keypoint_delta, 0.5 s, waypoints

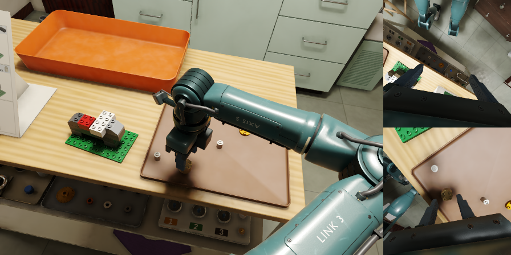R 25 531 344, 0 100 0, 48 0 88, 45. L -368 372 208, 0 100 0, -98 0 -19, 110. Base. Camera 589, 5 78 63, 100 -7 0

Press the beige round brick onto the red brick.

R498508501 L500500500 B499500500
